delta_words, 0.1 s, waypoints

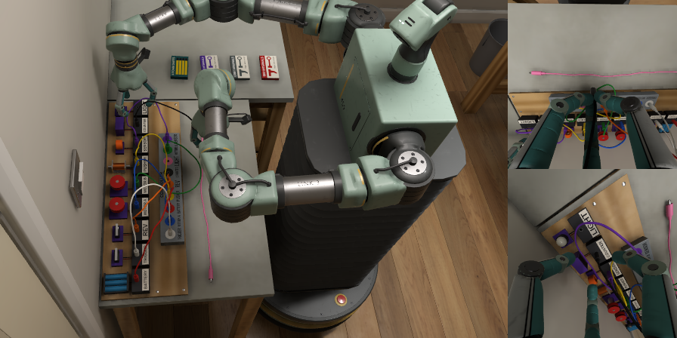R -200 1184 922, 4 100 -7, 59 -8 -81, 64, tips 0 -37 147, 36 21 146, -35 20 147. L 18 1148 765, -2 100 -4, 59 -2 -81, 1, tips 0 12 147, 5 -4 145, -5 -5 146. Base. Camera 1297, 10 85 52, 99 -12 0

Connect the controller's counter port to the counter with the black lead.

R left 1 up 6 away 3 tipaway 1 tipleft 1 close 1t500500500i500500500m500500500 L right 0 close 1t500490495i491506494m510508493 B500500500
